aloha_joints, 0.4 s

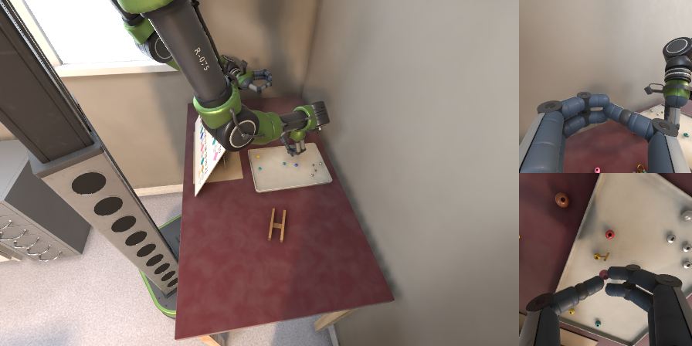R joints 0 11 64 43 -82 77, 508 -142 40, 0 4 -100, 7 -100 -4, 2, tips 0 -10 129, 12 11 131, -12 6 130. L joints 11 16 48 80 -99 -38, 588 80 210, 60 -80 5, -78 -60 -19, 0, tips 0 5 129, 12 -4 130, -12 -4 130. Torso joints 783. Base. Camera -34 -595 732, 41 49 -77, 78 -62 2
[0.185, 0.287, 0.836, 1.392, -1.736, -0.658, 0.00, 0.000, 0.005, 0.129, 0.012, -0.004, 0.130, -0.012, -0.004, 0.130, 0.000, 0.195, 1.121, 0.744, -1.427, 1.346, 0.01, 0.000, -0.010, 0.129, 0.012, 0.011, 0.131, -0.012, 0.006, 0.130, 0.783, 0.000, 0.000, 0.000]

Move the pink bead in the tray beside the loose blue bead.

[0.185, 0.287, 0.836, 1.392, -1.736, -0.658, 0.00, 0.000, 0.004, 0.128, 0.012, -0.003, 0.129, -0.012, -0.003, 0.130, 0.109, 0.147, 1.161, 0.769, -1.246, 1.526, 0.00, 0.000, -0.008, 0.128, 0.012, 0.006, 0.128, -0.012, 0.006, 0.130, 0.783, 0.000, 0.000, 0.000]
